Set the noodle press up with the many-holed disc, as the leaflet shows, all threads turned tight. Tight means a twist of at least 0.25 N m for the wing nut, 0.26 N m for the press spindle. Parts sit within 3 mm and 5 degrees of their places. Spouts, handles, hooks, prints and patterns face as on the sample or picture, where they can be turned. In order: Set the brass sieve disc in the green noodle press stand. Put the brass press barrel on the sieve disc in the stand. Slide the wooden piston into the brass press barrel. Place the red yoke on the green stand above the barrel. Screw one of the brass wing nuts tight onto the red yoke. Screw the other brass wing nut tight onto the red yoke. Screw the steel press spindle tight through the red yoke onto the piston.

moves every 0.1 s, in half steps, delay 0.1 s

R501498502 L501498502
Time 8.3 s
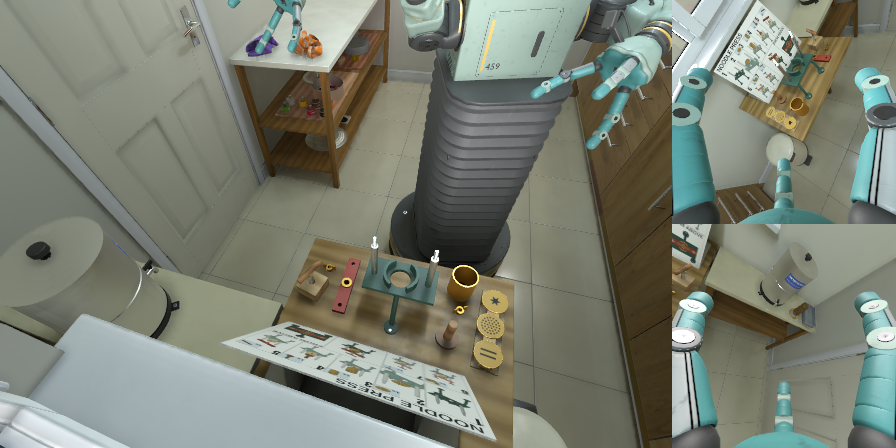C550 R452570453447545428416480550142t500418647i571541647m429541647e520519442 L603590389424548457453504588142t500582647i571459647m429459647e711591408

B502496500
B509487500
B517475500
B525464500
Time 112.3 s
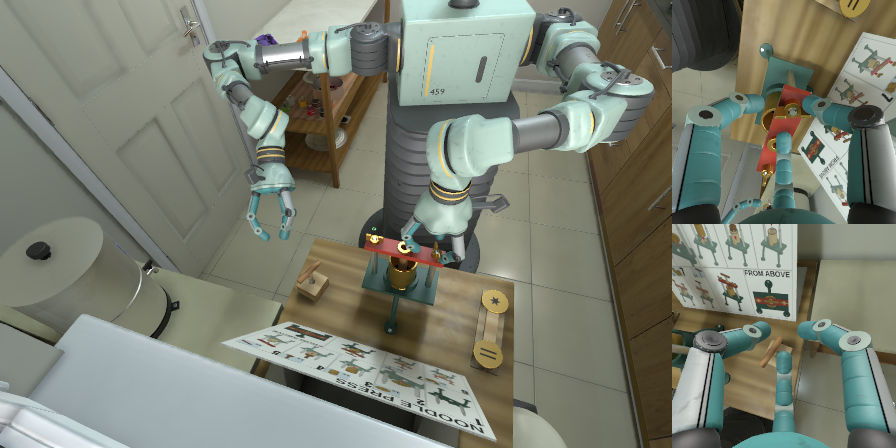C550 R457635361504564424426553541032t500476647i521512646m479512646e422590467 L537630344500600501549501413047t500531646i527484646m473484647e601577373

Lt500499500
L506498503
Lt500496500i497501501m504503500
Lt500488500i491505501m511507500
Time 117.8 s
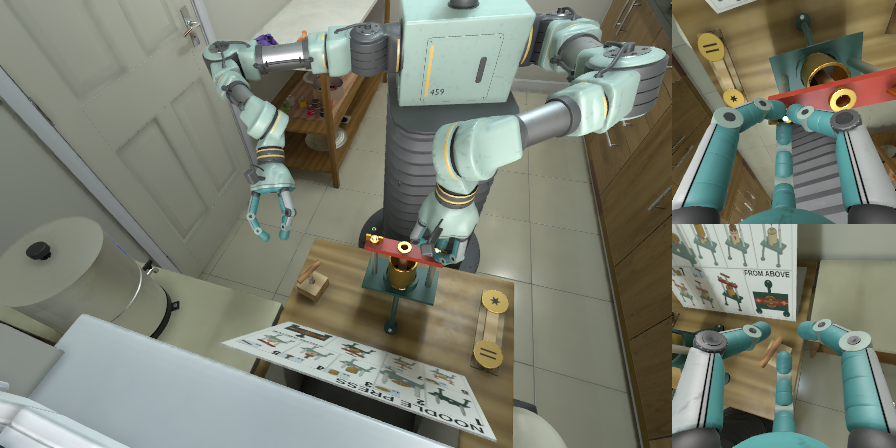C550 R457635361504564424426553541032t500476647i521512646m479512646e422590467 L539630342499600499400499505011t500513644i511499643m486492647e603568374

Lt500512503i508492503
Lt500509501i503495501
L502498503t500504500i500498500
Lt500499500
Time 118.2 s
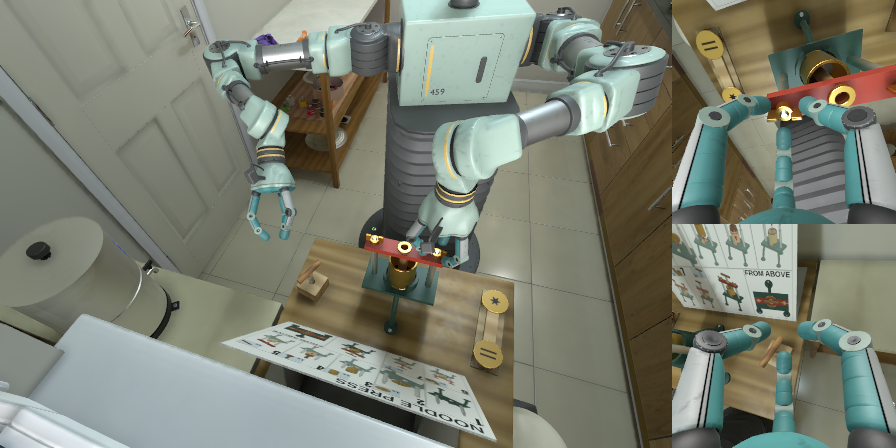C550 R457635361504564424426553541032t500476647i521512646m479512646e422590467 L539630343499600500400499505036t500527647i522488647m479488647e603568374

Lt500497500
Lt500497500
hold
R506496499512500500500 L504482502
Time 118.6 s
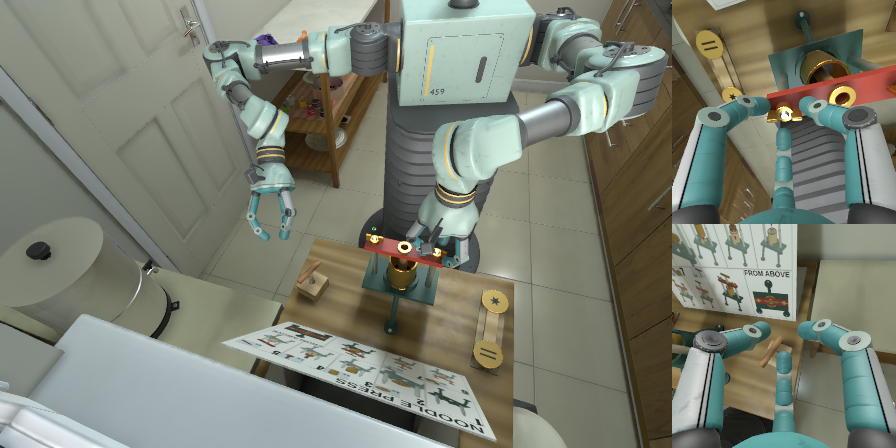C550 R457635361504564424426553541032t500476647i521512646m479512646e422590467 L539630342499600500400499504035t500526647i522488647m478487647e603568374

R515492494531500501500 L505454501
R529508486555500503500 L525446495493500508500
R543542482578500504500 L561462486481500520500e603494487
R553574479593500505500 L596492475470498531500
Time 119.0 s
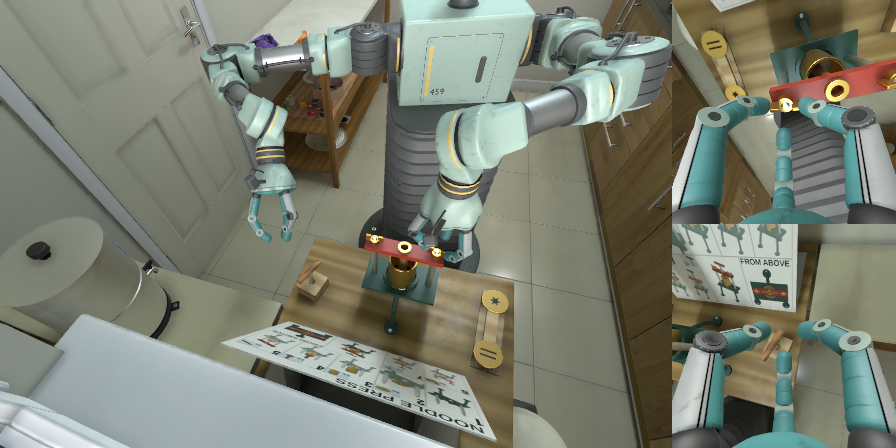C550 R459636360503576435426545550032t500476647i521512646m479512646e422590459 L540624342498600499400498505035t500525647i522488647m478487647e604565375

R556588477597500504500 L622516467460498539500
R549582481588500505500 L631532467454500545500
R530552492558500504500 L638540467451500547500
R512520500527500503500 L639544469450502549500
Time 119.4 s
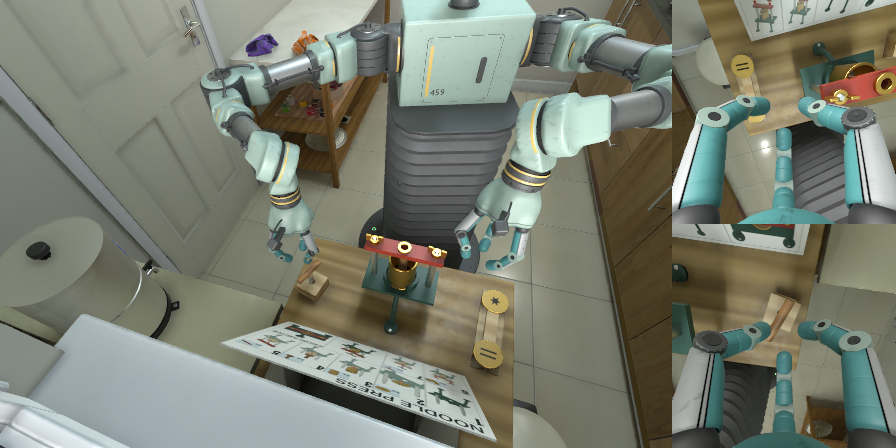C550 R468652357501599489425509566032t500476647i521512646m479512646e433589425 L559626335476594476403477506035t500525647i522488647m478487647e640572373

L642544467450500549500
L632540468452500546500
L589526479468500528500
L541512491
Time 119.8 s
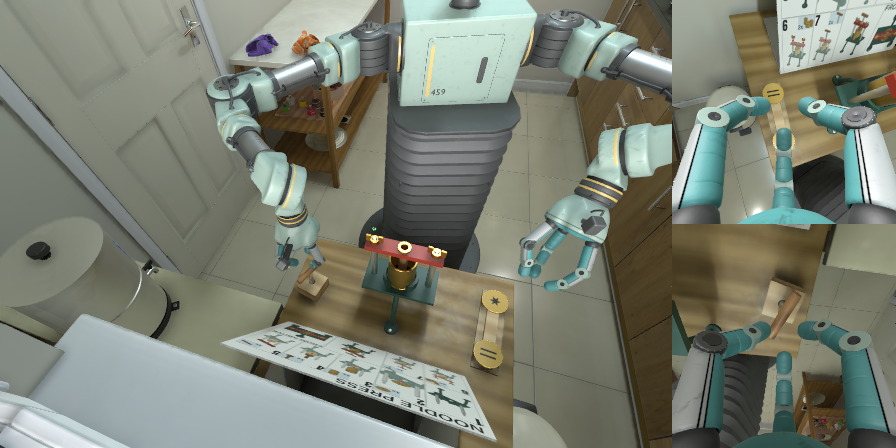C550 R470655357500600501425500566032t500476647i521512646m479512646e436589419 L584634328450570449414452518035t500525647i522488647m478487647e676593388

hold
L497498499500500500500
hold
hold
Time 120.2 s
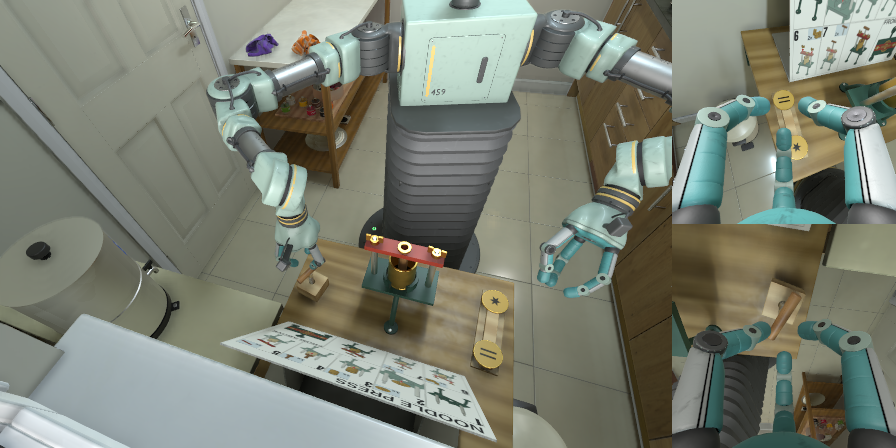C550 R470655357500600501425500566032t500476647i521512646m479512646e436589419 L588635326447564445417449522035t500525647i522488647m478487647e682598393

hold
R502500503
R501520502
R499540503e505516493
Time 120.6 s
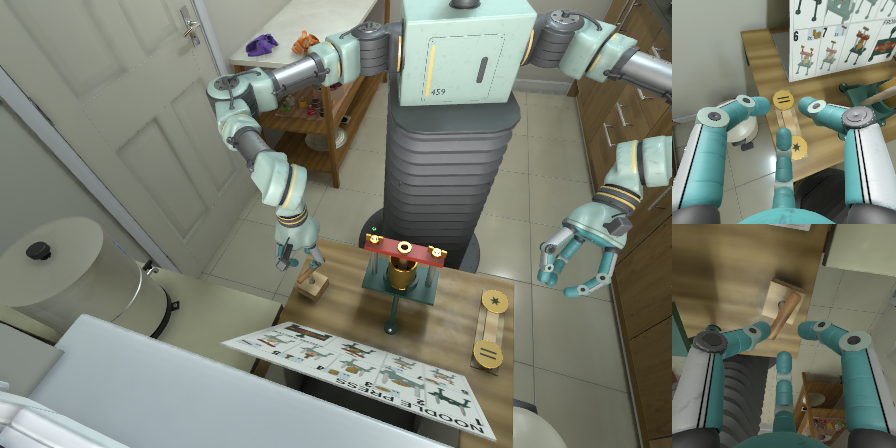C550 R470655357500600500425500566032t500476647i521512646m479512646e436589419 L589635326447564445417449521035t500525647i522488647m478487647e682598393

R499554503e504522495
R499552503
R501540502
R503526501
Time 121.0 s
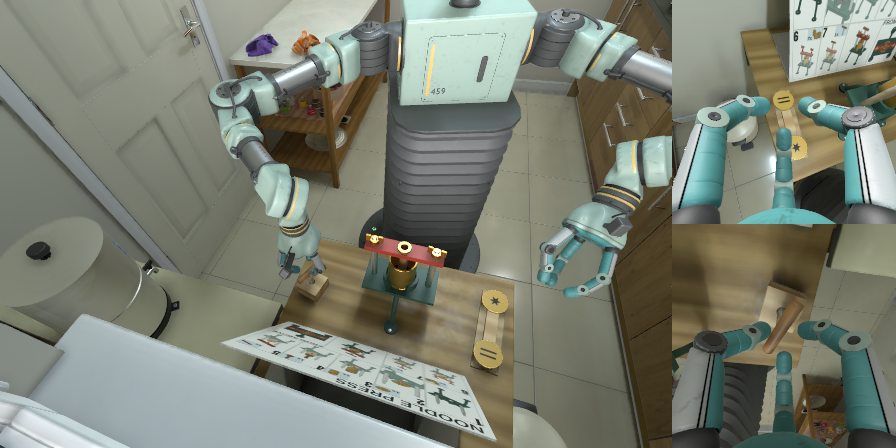C550 R469664357500600501425500566032t500476647i521512646m479512646e437593418 L588635326447564445417449521035t500525647i522488647m478487647e682597393

hold
R501502502
R501498502498500501500
Rt500504500i497498500m503498500
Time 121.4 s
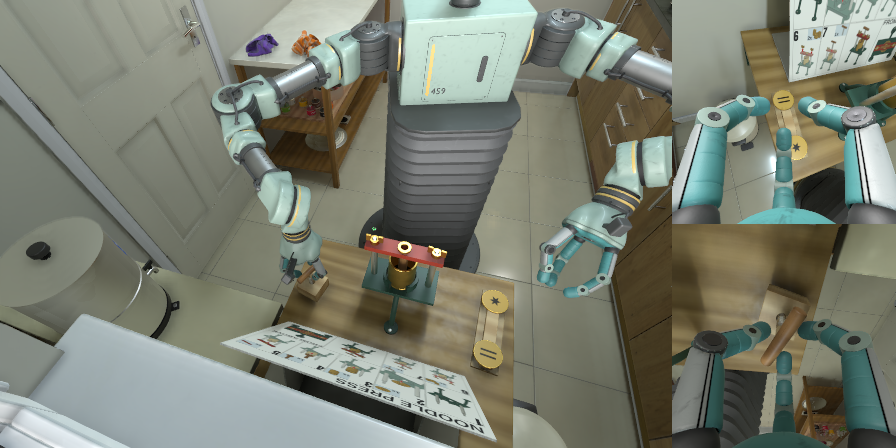C550 R469668357500600500425500566032t500476647i521512646m479512646e437595418 L588635326447564445417449521035t500525647i522488647m478487647e682597393

Rt500512500i491494500m510494500
Ri491494500m510494500
Rt500505500i492495500m504497500
Rt500499499i495497499m505496499
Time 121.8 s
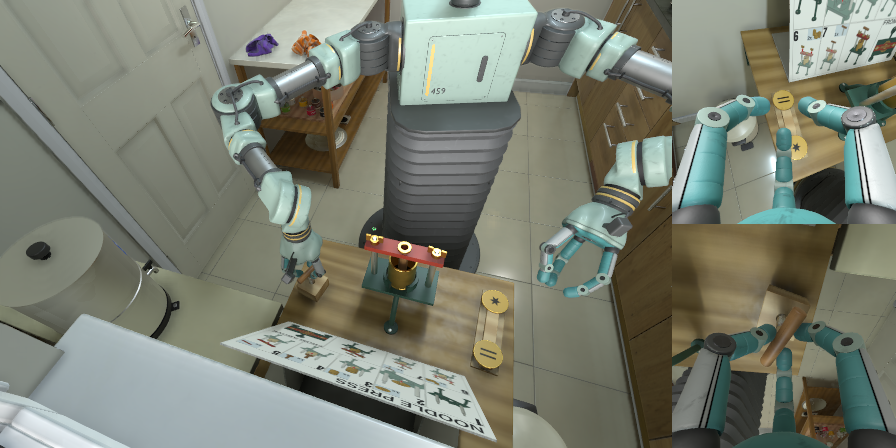C550 R469668357500600500425500566020t500483648i517510647m484510648e437595418 L588635326447564445417449521035t500525647i522488647m478487647e682597393

Rt500505498i496497498m505496498
Rt500510496i494496496m509494495
Rt500514495i489493494m512493493
Ri489493494m512492493
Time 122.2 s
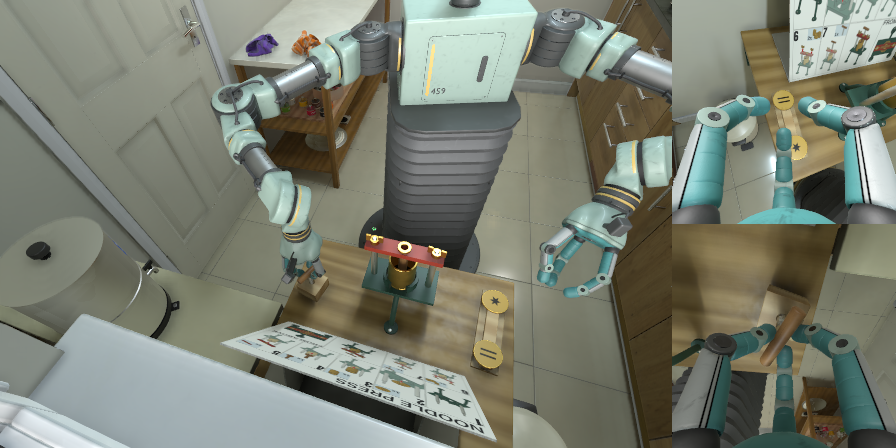C550 R469668357500600500425500566017t500483648i514509647m487509647e437595418 L588635326447564445417449521035t500525647i522488647m478487647e682597393

hold
Ri490492494m510491494
Ri491492494
hold
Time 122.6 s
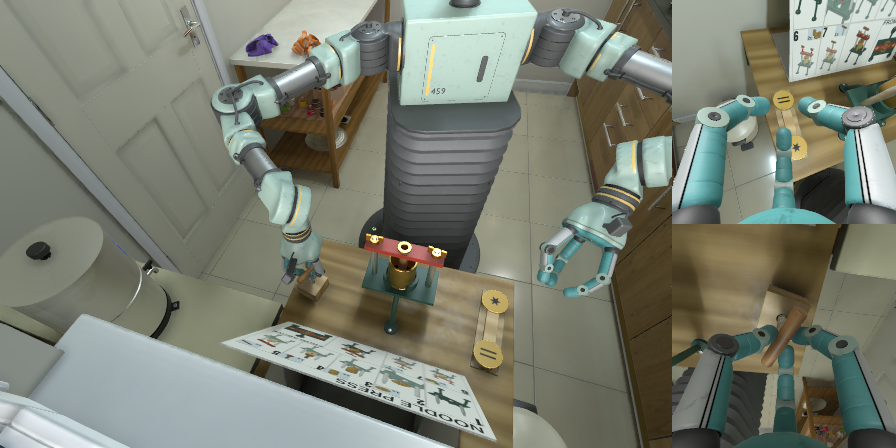C550 R469668357500600500425500566014t500484647i512509646m489510647e437595418 L588635326447564445417449521035t500525647i522488647m478487647e682597393

hold
hold
hold
R499496503
hold
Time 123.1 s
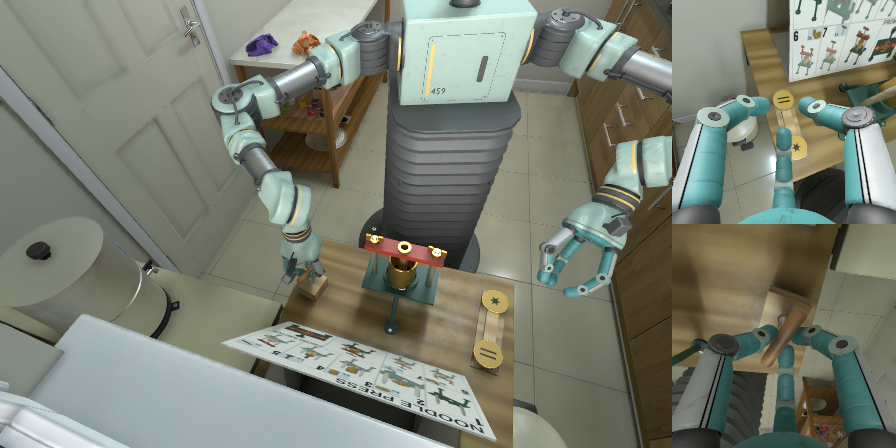C550 R469668357500600500425500566014t500484647i512509646m489509646e437595418 L588635326447564445417449521035t500525647i522488647m478487647e682597393

Ri493492495m509490494
hold
hold
R499470503
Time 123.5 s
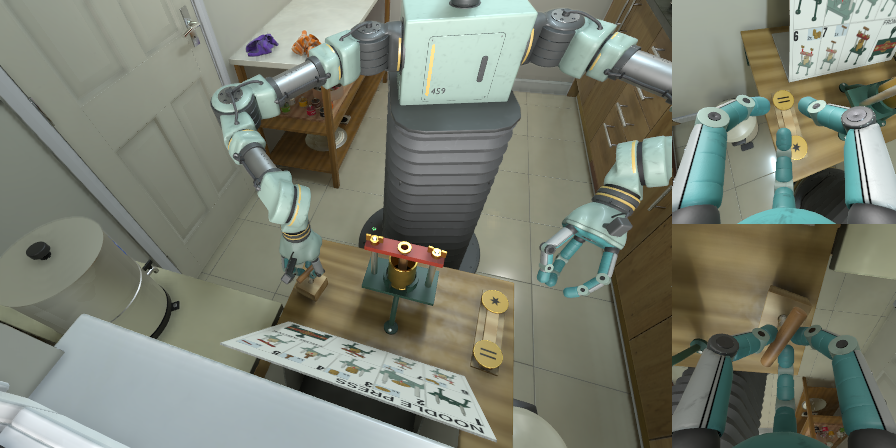C550 R469668357500600500425500566014t500484648i512509646m489509646e437595418 L588635326447564445417449521035t500525647i522488647m478487647e682597393

R502440503
R506406506500496500500
R512390509500494500500
R526384517500488500500
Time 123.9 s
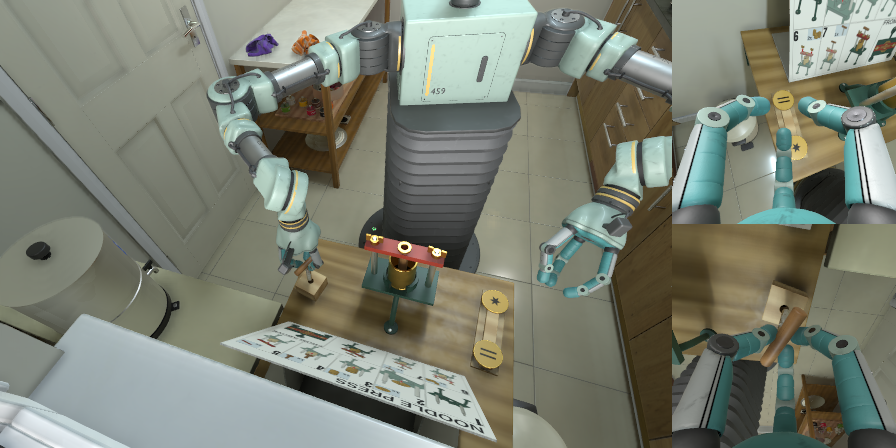C550 R470656357500600500424500565014t500484648i512509646m489509646e436590419 L588635326447564445417449521035t500525647i522488647m478487647e682597393

R543388526500480500500
R563400538500470500500t500512494m508490494
R580414547500460500500
R595426556502454499500
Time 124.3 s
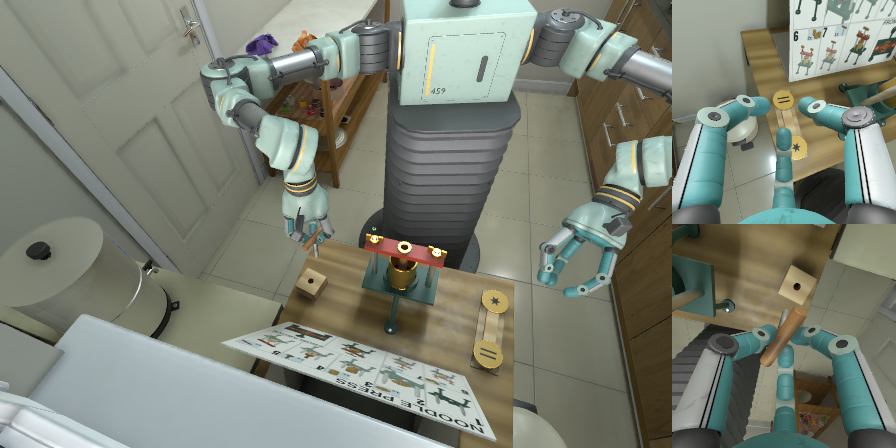C550 R478637362500600499416500554014t500484648i512509646m489509646e436581420 L588635326447564445417449521035t500525647i522488647m478487647e682597393

R604434558502448499500i491493495m510492494
R605438543502444499500
R601440523500442500500
R592440496500442500500
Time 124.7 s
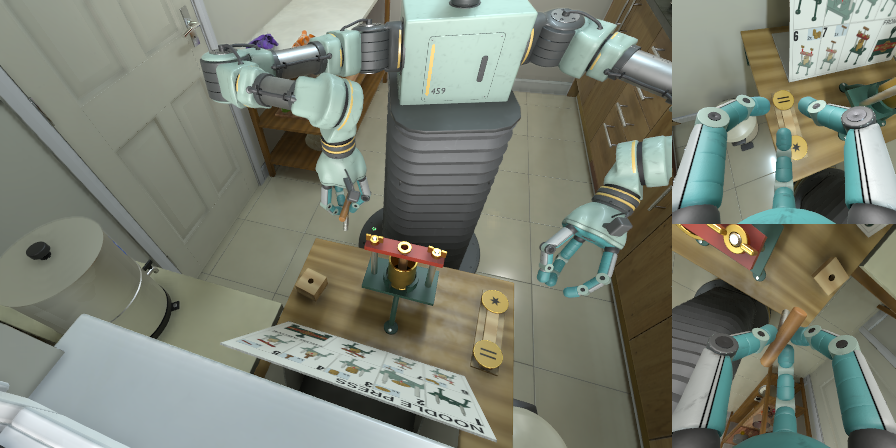C550 R497625371500600500403500523013t500484647i511509646m489509646e440573415 L588635326447564445417449521035t500525647i522488647m478487647e682597393

R586438469500440500500
R578436439500440500500
R572436417500440500500
R563444409500442500500
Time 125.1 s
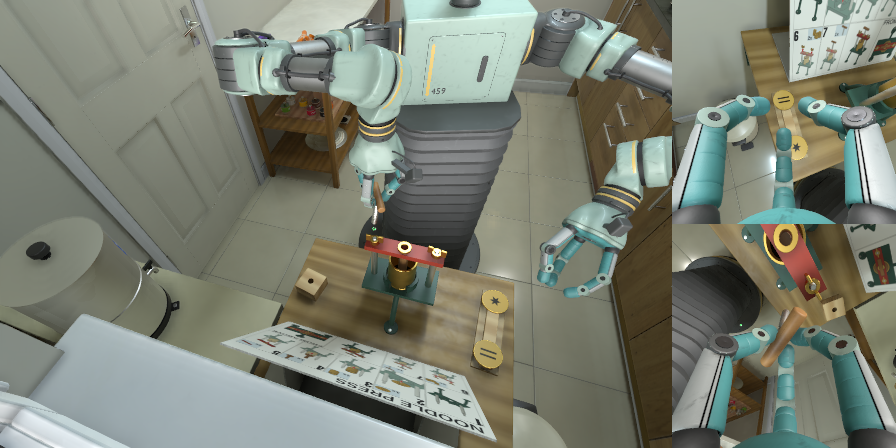C550 R512614364500600500401500484013t500484647i511509646m490509646e452564405 L589635326447564445417449521035t500525647i522488647m478487647e682597393

R553456412500448500500
R540484433499460498500
R526510457499474498500
R511518480499486498500
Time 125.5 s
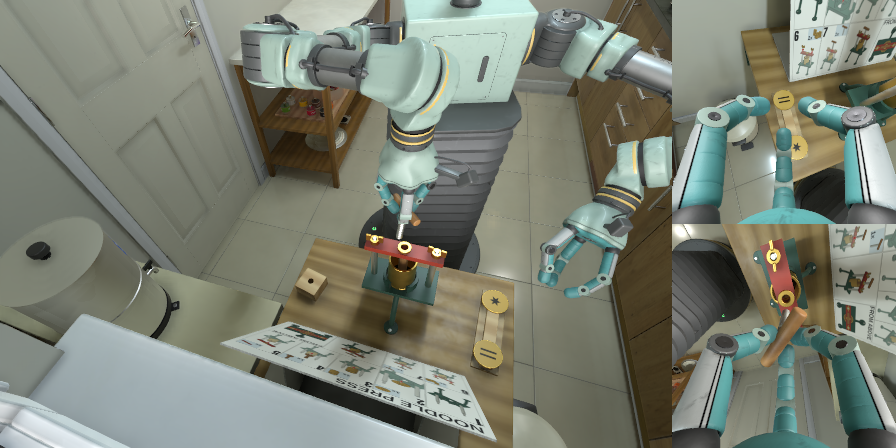C550 R522608349500600501410500455013t500484647i511509646m490509646e468556395 L589635326447564445417449521035t500525647i522488647m478487647e682597393

hold
hold
R498498504498500501500
hold
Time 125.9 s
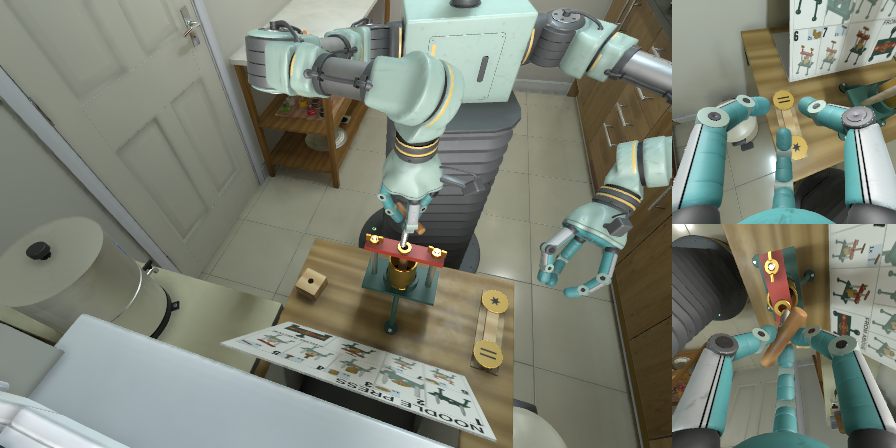C550 R523610347501600500412501452013t500484647i511509646m490509646e470558394 L589635326447564445417449521035t500525647i522488647m478487647e682597393

R499498503500500500500
R498500504504502491500
R498504504507502484500 L499498503
R495506503508502486500i493492495m508491494
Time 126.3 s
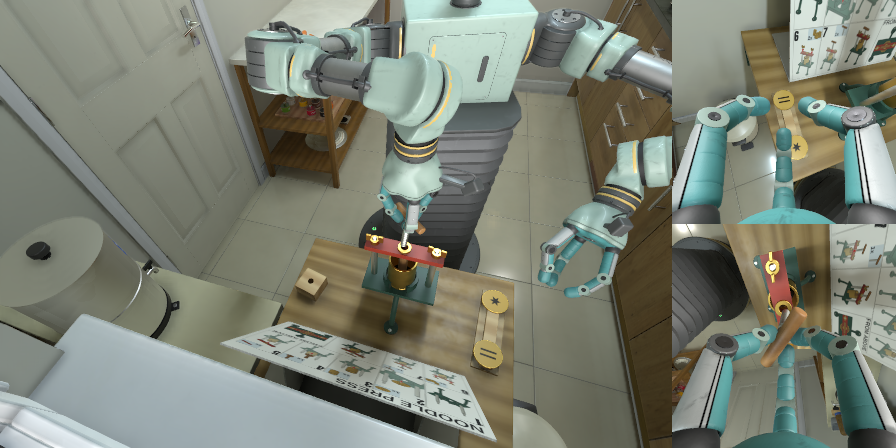C550 R523610347503600501412503452013t500484647i511509646m490509646e470558394 L589635326447564445417449521035t500525647i522488647m478487647e682597393

R497506502
R499506503
R502506503
R500506504
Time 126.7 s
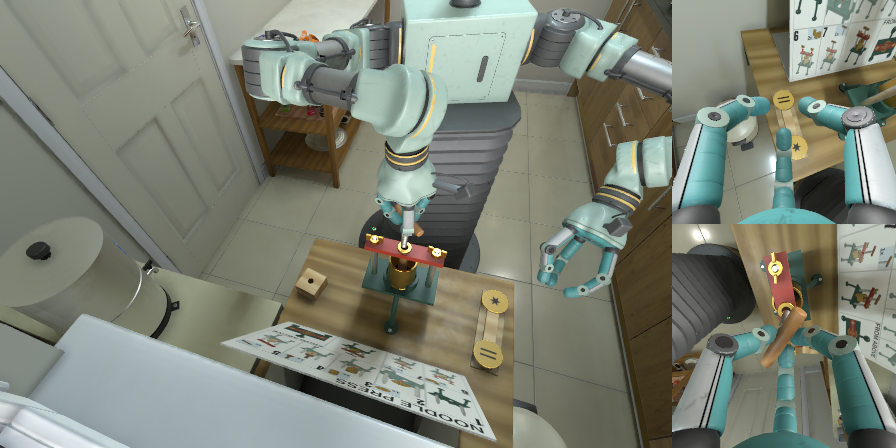C550 R523612347508600504412509453013t500484647i511509645m490509646e468561394 L589635326447564445417449521035t500525647i522488647m478487647e682597393

R499506503
hold
hold
hold
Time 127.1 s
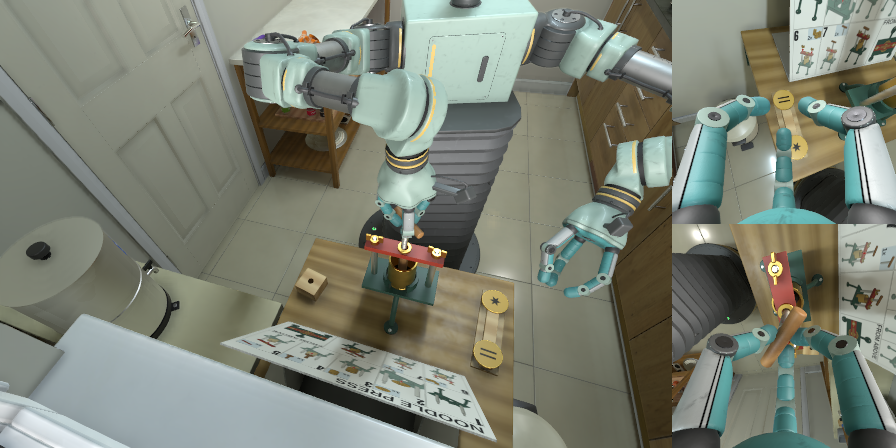C550 R523614347508600504412509453013t500484647i511509645m490509646e468562394 L589635326447564445417449521035t500525647i522488647m478487647e682597393

hold
hold
R499502503499500498500
R499506503
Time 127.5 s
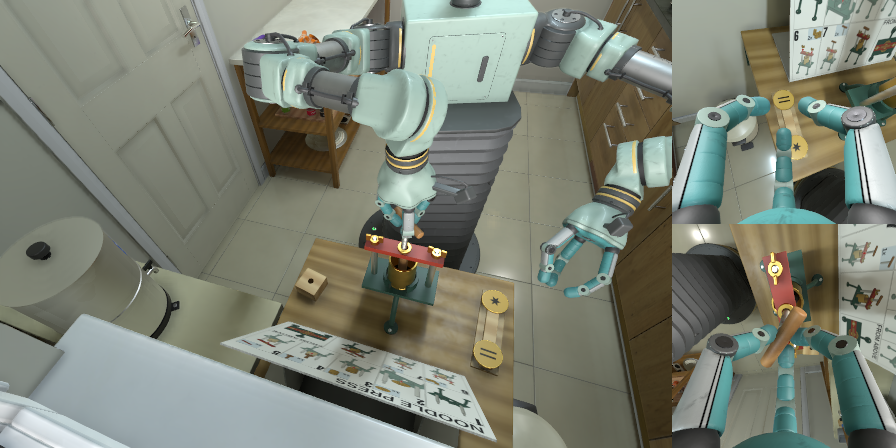C550 R523614347508600504412509453013t500484647i511509645m490509646e468562394 L589635326447564445417449521035t500525647i522488647m478487647e682597393

R498504504499502498500
hold
Rm507490495
hold
hold
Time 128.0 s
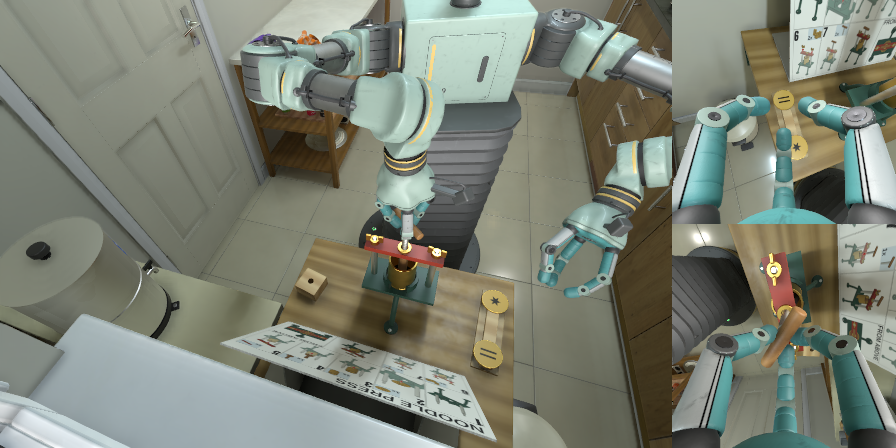C550 R523614347509600504412509454013t500484647i511509645m490509646e467563394 L589635326447564445417449521035t500525647i522488647m478487647e682597393

R500504504
R500506504499502503500
R500508504
hold
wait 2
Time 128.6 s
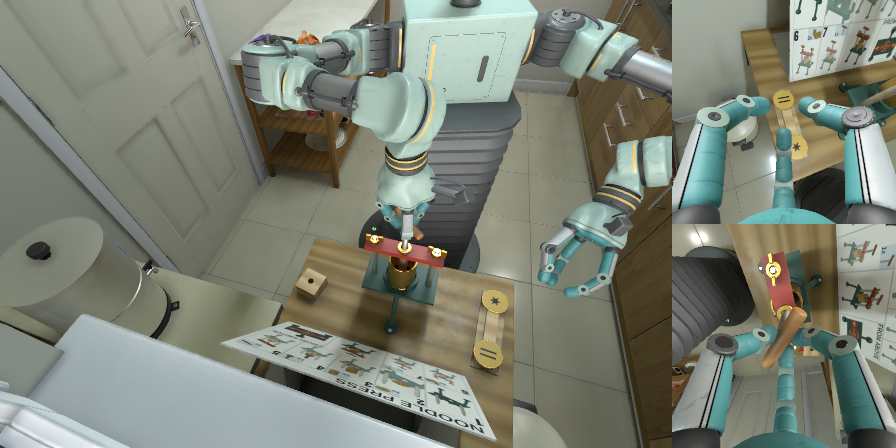C550 R523615347508600503411508454012t500485647i511509645m490509645e467563394 L589635326447564445417449521035t500525647i522488647m478487647e682597393

R499502505501546502500
R501498509500592504500
R501498509500624504500
R503498510500632504500i493494496m505488495
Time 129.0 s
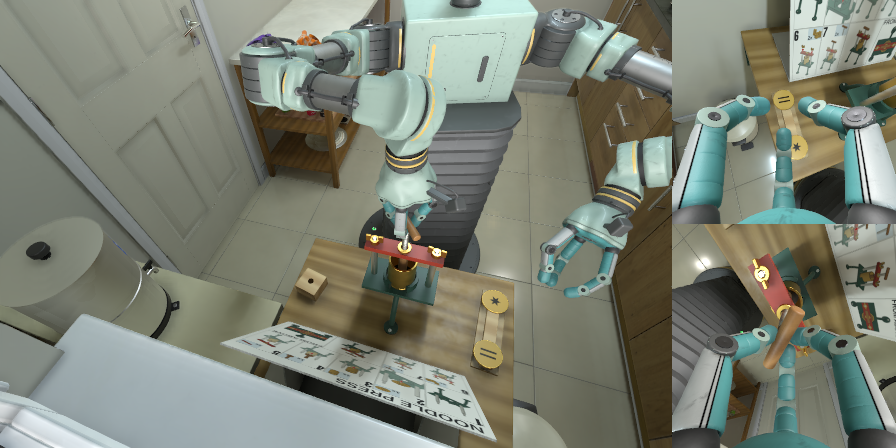C550 R523615347507600501401507487012t500484647i511508645m491510645e466564394 L589635326447564445417449521035t500525647i522488647m478487647e682597393

R504498507500632504500
R504498507503632505500
R506498506502632503500
R505498504504632502500e515518487
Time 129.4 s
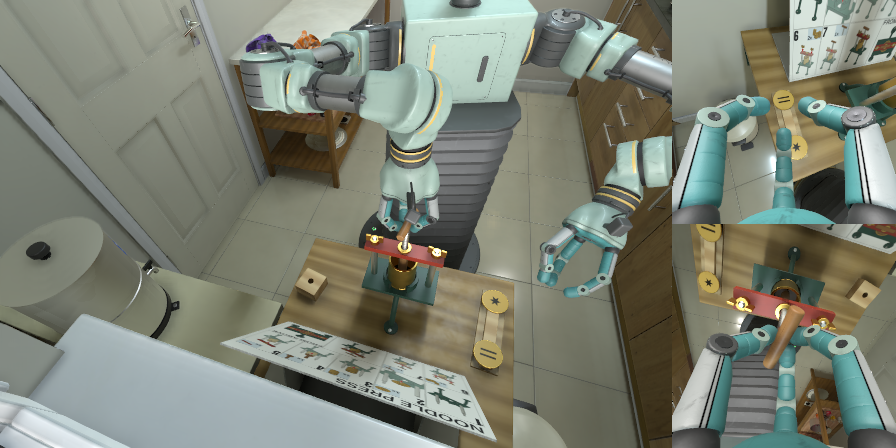C550 R523615348503600497424504565012t500484647i511508645m491510645e466565393 L589635326447564445417449521035t500525647i522488647m478487647e682597393

R506498503504632502500
R505498501505632501500
R505496501504632500500m504487495
R504496500504624500500
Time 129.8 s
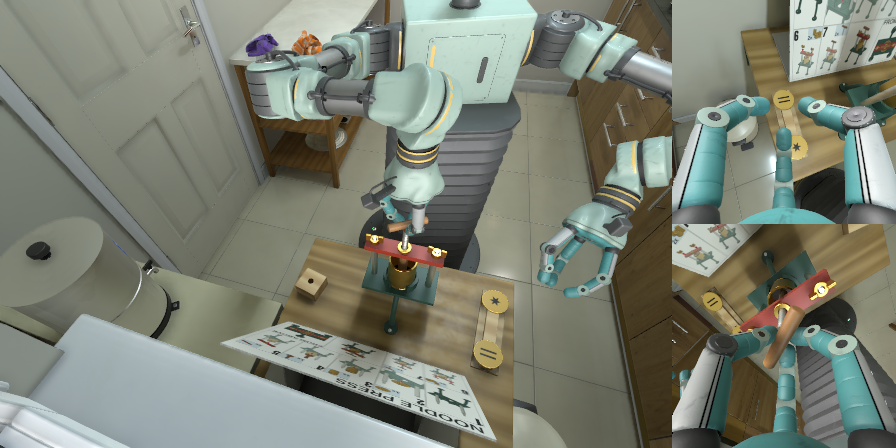C550 R524615348500600499498501600012t500484647i511508645m491510645e469568391 L589635326447564445417449521035t500525647i522488647m478487647e682598393

R503496501503586498500e510518490
R501494502
R501492502500510500500
hold
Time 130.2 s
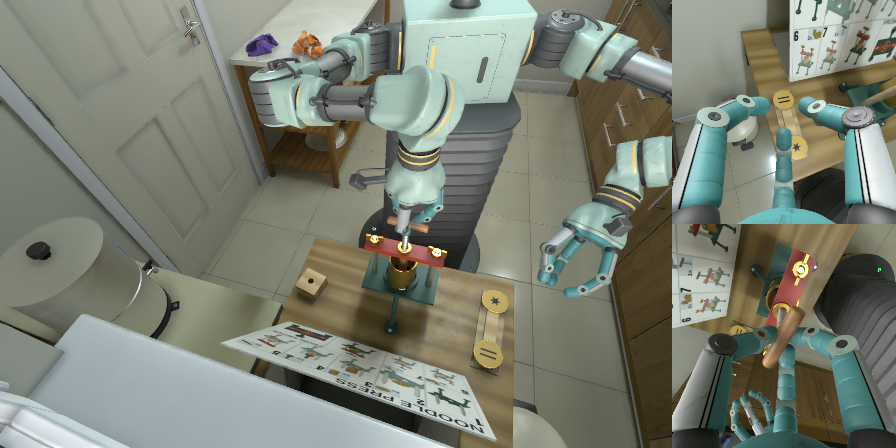C550 R524615348501600500545499589013t500484647i511508645m490509646e470571390 L589635326447564445417449521035t500525647i522488647m478487647e682597393

hold
R499494503500512500500i492495496m504486495
R498494501500524500500t500509497i494496497m505493497
R501494502500542500500t500503499i498499499m501496499
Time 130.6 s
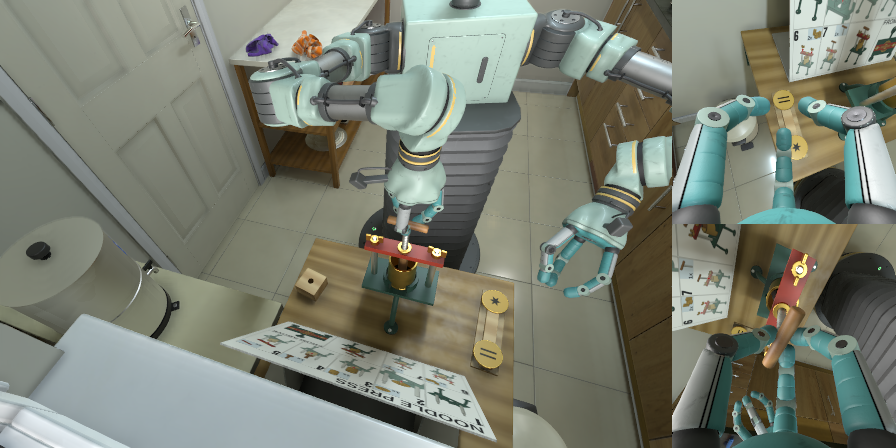C550 R524615348500600500548500588013t500484647i511509645m490509646e470571390 L589635326447564445417449521035t500525647i522488647m478487647e682597393

R503496505500556500500t500499500i501500500m500500499
R503496510500566500500t500498500i503501500m498500500
R501496513500568500500t500497499i504501500m496500499
R500498516500568500500t500497499i505502500m495501500e500526496
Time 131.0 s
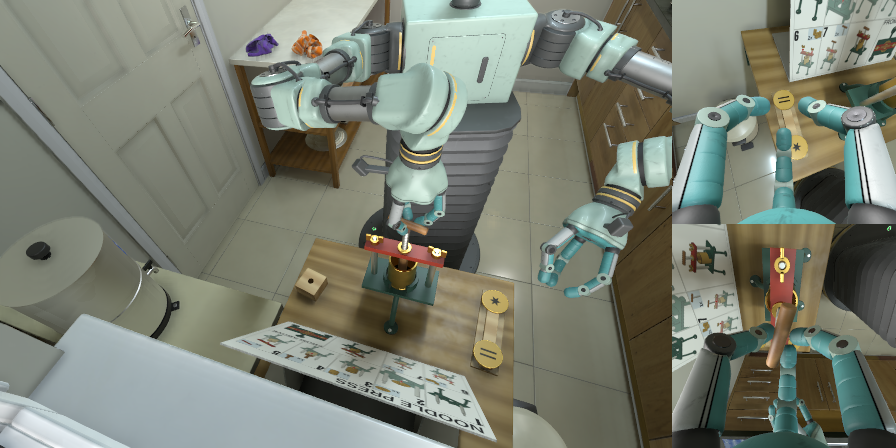C550 R525615348500600500576500565017t500480648i512509645m490512646e470573389 L589635326447564445417449521035t500525647i522488647m478487647e682597393

R502498520500568500500t500490498i512506500m485505500
R505500520502568499500t500482498i518509501m475509500
R508500518502568499500t500473496i523512501m474511500
R513500515500568500500t500476497m483508501e507504496
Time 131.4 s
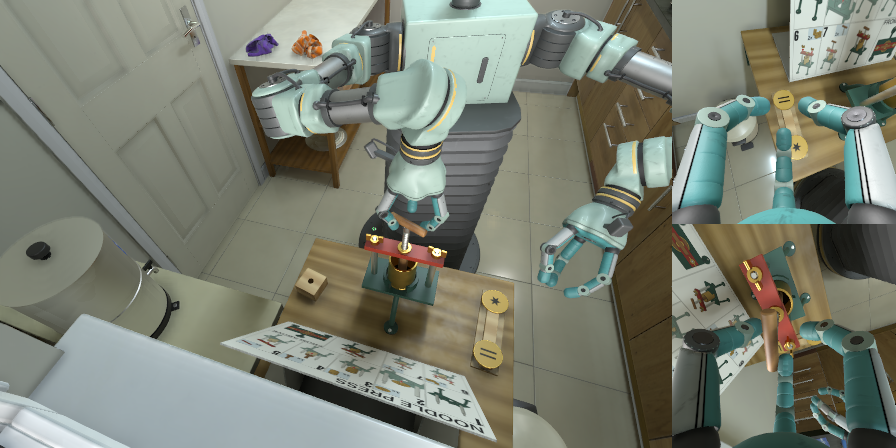C550 R526615351500600500596500527049t500464647i526516646m473517646e470576389 L589635326447564445417449521035t500525647i522488647m478487647e682597393

R515500510500568500500m488505500e512504493
R516498500500568500500t500501501m492503500e517502490
R515498494500568500500t500507502m494501500e521504488
R514498488500568500500t500505502i496497500m503496500e520498491
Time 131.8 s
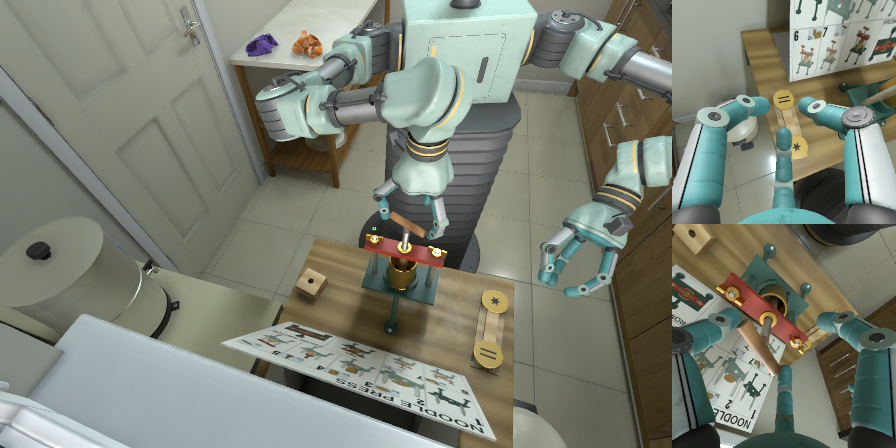C550 R528615352500600500599500484082t500446645i539523646m459525646e471578388 L589635326447564445417449521035t500525647i522488647m478487647e682598393

R515500487500568500500t500509501i491494499m511493499e522498490
R516500484500568500500t500512500i487492498m516491498e522500490
R514498480500568500500t500513499m513493498
R511500480499566498500t500514499m510494498
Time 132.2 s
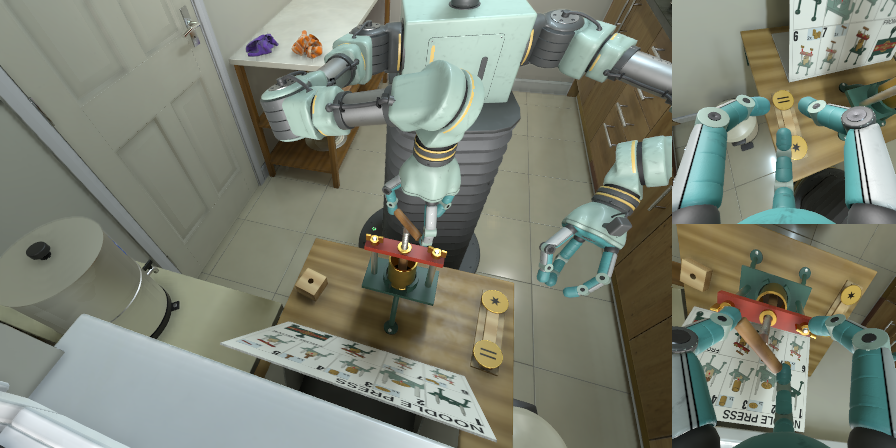C550 R530615349500600500582500443072t500444646i530517645m462522646e475577386 L588635326447564445417449522035t500525647i522488647m478487647e682597393

R514500476497562499500i498499499m508494498
R528500468497542499500t500514500i501501500m506495499
R541500456t500514500i502501501m505497500
R534500439t500513500i514508502m493505501
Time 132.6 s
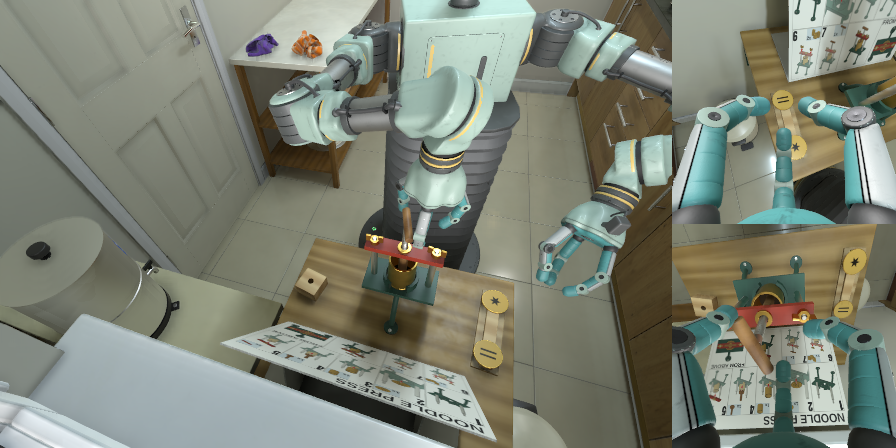C550 R533615345500600501558501418069t500440646i527515644m468517645e479578384 L588635327447564445417449522035t500525647i522488647m478487647e682597393

R511502427t500519500m492506501
R474502423t500522500
R440502431t500524499
R433502476t500513498
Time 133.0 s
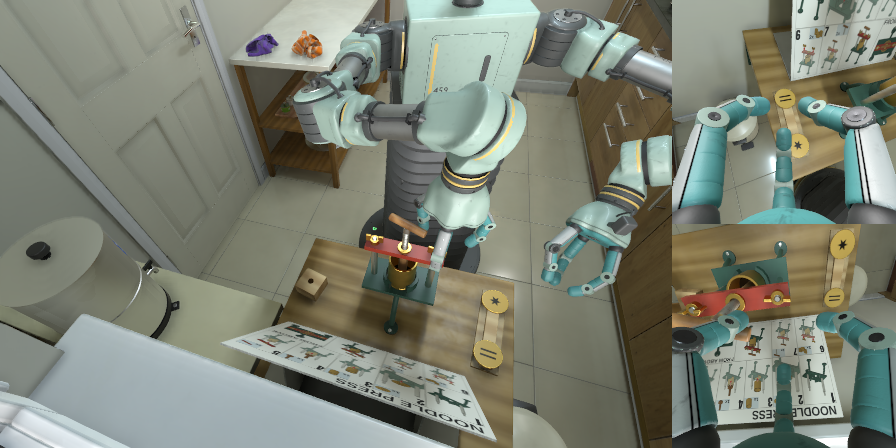C550 R536615334500600500556500417074t500454646i539523646m461523646e487577381 L590636326447564445417449521035t500525647i522488647m478487647e682598393

R439498510t500508499
R454496540t500501500
R471496554t500496501
R493500560t500492501
